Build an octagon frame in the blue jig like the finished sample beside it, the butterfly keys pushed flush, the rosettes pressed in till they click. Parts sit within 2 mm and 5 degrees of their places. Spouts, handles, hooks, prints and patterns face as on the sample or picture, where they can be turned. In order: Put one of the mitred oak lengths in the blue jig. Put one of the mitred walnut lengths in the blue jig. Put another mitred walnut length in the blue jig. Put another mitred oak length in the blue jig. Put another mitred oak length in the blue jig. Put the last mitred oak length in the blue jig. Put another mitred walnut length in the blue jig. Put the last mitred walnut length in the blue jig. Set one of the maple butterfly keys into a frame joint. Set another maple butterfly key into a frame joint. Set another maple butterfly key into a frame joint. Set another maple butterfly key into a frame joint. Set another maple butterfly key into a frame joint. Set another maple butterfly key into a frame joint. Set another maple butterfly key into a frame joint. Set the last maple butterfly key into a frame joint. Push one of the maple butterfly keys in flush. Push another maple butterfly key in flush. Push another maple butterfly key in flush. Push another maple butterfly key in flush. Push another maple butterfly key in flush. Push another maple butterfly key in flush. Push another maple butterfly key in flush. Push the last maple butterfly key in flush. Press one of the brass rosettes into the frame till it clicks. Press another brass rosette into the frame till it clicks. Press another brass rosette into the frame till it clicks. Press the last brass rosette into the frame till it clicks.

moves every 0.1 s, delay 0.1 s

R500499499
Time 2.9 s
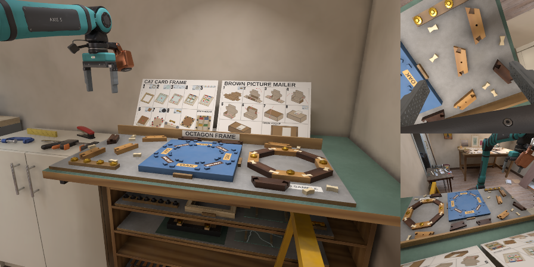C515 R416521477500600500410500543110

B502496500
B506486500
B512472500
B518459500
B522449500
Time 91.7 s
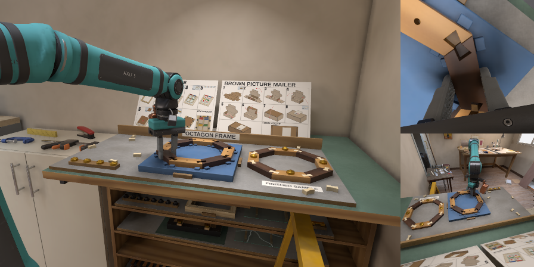C515 R477572449498600499414498449035

hold
hold
R499501499500500500510
R499501499500500500509
hold
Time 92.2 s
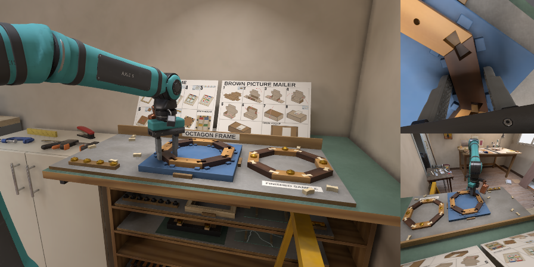C515 R477573449500600500414500449045

hold
R500497499
R500494499
R499488499
R498480500
R492477504500499500500
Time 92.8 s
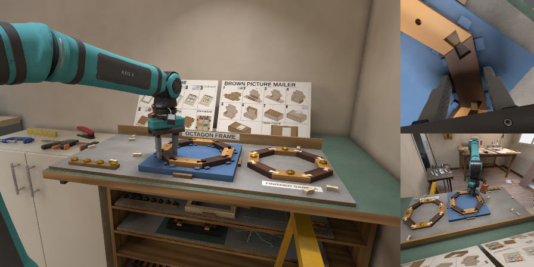C515 R476571449500600500414500449044

R482480510500497500500
R469488517500495500500
R457494523500494500500
R449497527500493500495
R445499530500493501500
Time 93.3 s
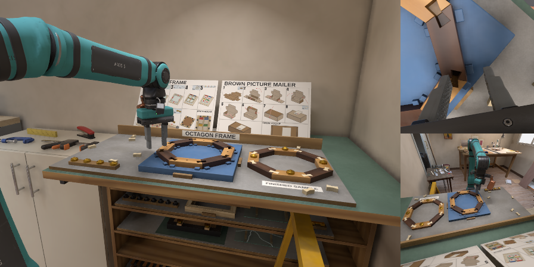C515 R465565455500600500417500444043

R444499530501493501500
R444500531501493501500
R444499530501492500500
R444499531500492501500
R444499530500492501500
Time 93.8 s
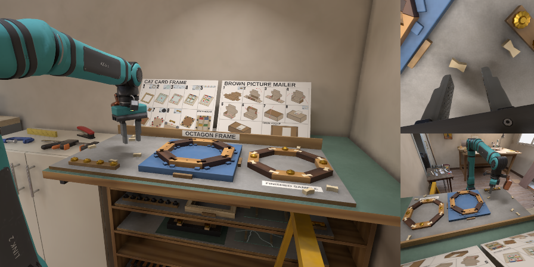C515 R440565469501600500425500434039

R445499530500493501500
R445500530500492501500
R444500531501492501500
R444503531501492501500
R444508530501493501500
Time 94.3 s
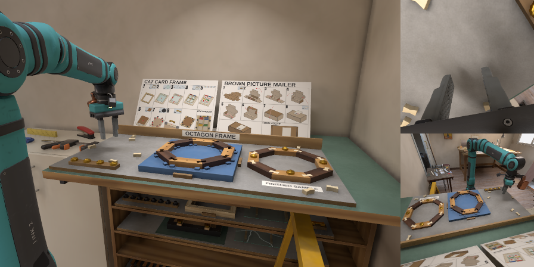C515 R415565482500600500433500426039

R449513528500493501500
R456516524500494500500
R469515518500496500500
R482510510
R492505504501499501500
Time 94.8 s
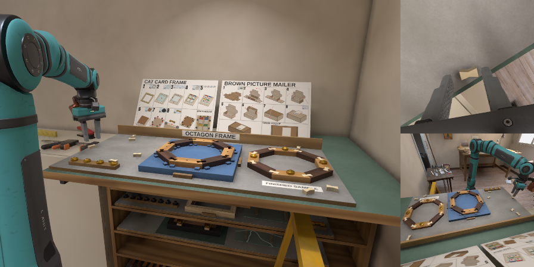C515 R395571493501600500440500420039

R498501500
hold
hold
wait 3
R502498498
hold
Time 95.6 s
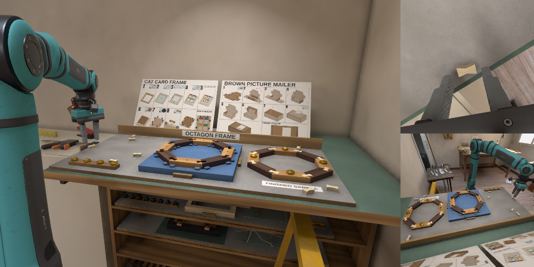C515 R394572493500600500440500420039

hold
R500499499
hold
hold
R500503499
R500507499
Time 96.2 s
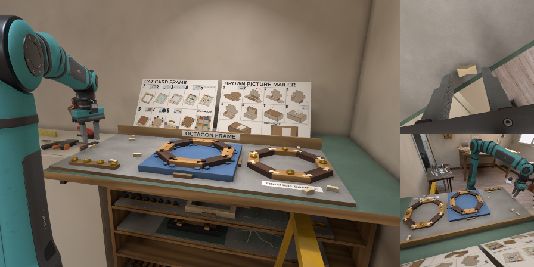C515 R395572493500600500440500420039

R500512499
R500513499
R501511499
R501508499
hold
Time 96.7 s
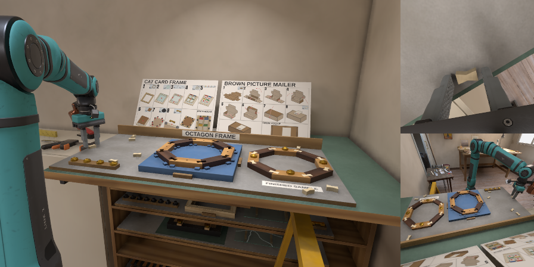C515 R394577493500600500440500420039

R500501499
hold
R500499499500500500461
hold
hold
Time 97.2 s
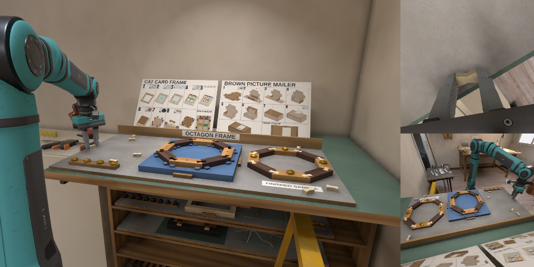C515 R394578493500600500440500420027

hold
R501496499
R501493499
R505486497500499500500
R512478493500497500500
R524470487500493500500
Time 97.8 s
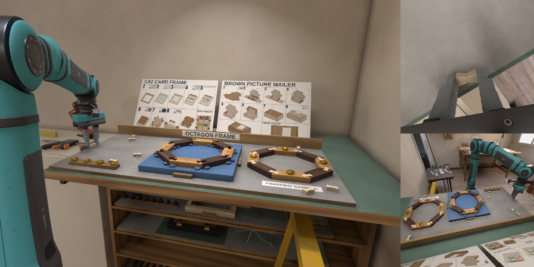C515 R395576493500600500441500419027

R537465481500489500500
R546468477500486500500
R551473475500485500500
R552483474500485500500
R553490474500485499500
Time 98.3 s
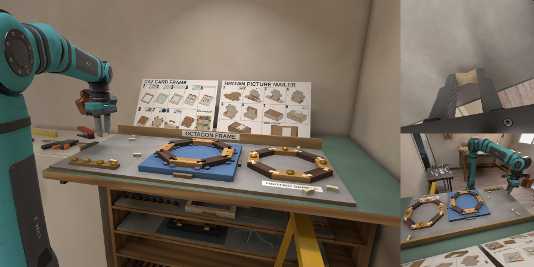C515 R413563485499600500457500410027

R554496474500484499500
R554499474500484499500
R553500474499484499500
R553499474500484499500
R553499474500484499500
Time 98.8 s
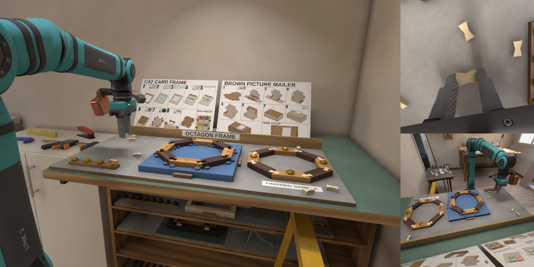C515 R437561474499600500480500402027

R553500473500484499500
R553501474500485499500
R553505474499485499500
R549508476499486499500
R542511479499487499500
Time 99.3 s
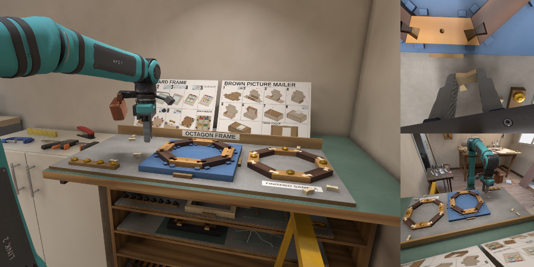C515 R460562464499600500504500400027

R530511485500491499500
R518509491500495500500
R507505496500498500500
hold
R500500499
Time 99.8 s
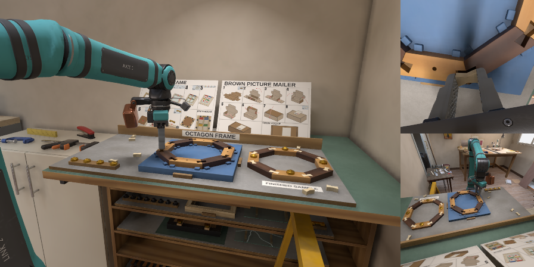C515 R471566459499600500515500401027

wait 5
R499499500
R498499500
hold
hold
hold
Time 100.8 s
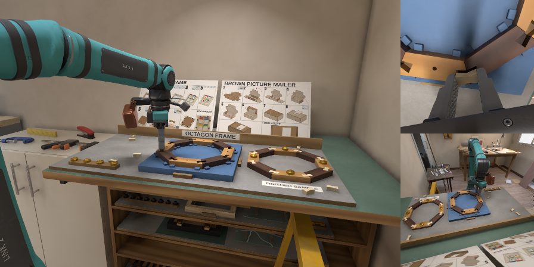C515 R470567459500600500515500401027

R500501499
R500502499
R500504499
R500504499
R500504499
R500504499
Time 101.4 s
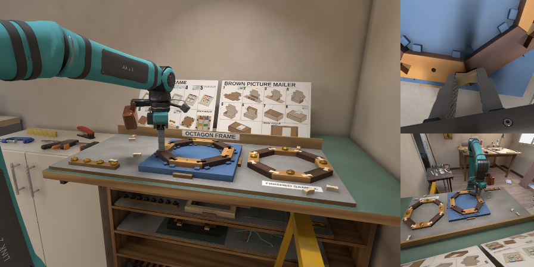C515 R471568459500600500515500401027

R500505499
R500506499
R500506499
hold
hold
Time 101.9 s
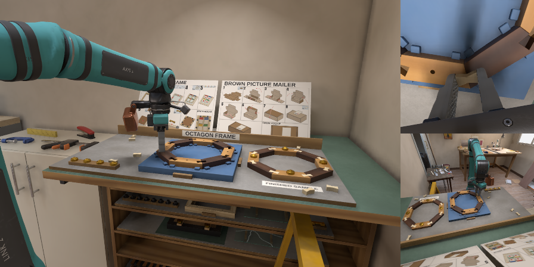C515 R471569459500600500515500401027

R500502499
R500500499500500499510
R500500499500500499509
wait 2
R499498499
R499495499
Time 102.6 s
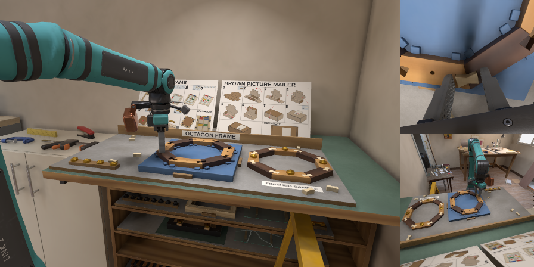C515 R471569459500600500515500401036

R499490500
R496483506
R491478514500501500503
R482481529500503500500
R474489542500505500500
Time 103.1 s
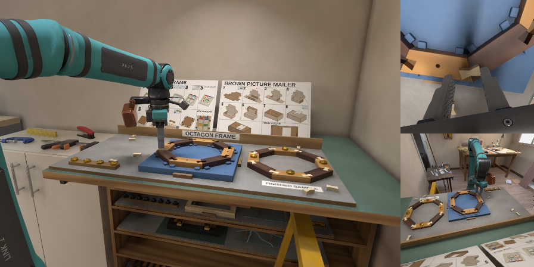C515 R470565461500600500515500401036

R469496553500506501500
R466498557500506501500
R465499557500506500500
R465499557501506500500
R465499557501506500500
